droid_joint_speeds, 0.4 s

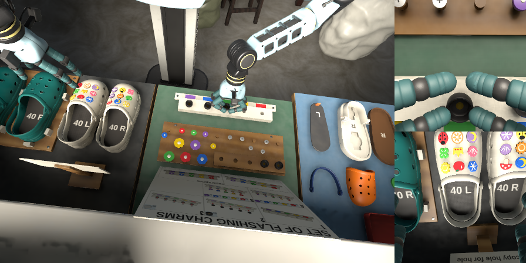R joints 106 51 -92 103 -78 98 142, 465 -211 240, 0 0 -100, 0 100 0, 112, tips 19 -66 131, 19 66 131, -19 66 131, -19 -66 131. L joints 76 84 -102 137 -129 65 -25, 381 286 42, 34 2 -94, 5 -100 -1, 6, tips 19 12 107, 19 -11 107, -19 -16 109, -19 16 109. Torso joints 635. Base. Camera 735 189 710, -36 1 -93, -15 99 6

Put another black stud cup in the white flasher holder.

[0.00, 0.00, 0.00, 0.00, 0.00, 0.00, 0.00, 0.00, 0.000, 0.000, 0.000, 0.000, 0.000, 0.000, 0.000, 0.000, 0.000, 0.000, 0.000, 0.000, -0.05, -0.03, -0.03, -0.03, -0.07, -0.04, 0.04, 0.95, 0.000, 0.000, 0.000, 0.000, 0.000, 0.000, 0.000, 0.000, 0.000, 0.000, 0.000, 0.000, 0.000, 0.000, 0.000, 0.000]
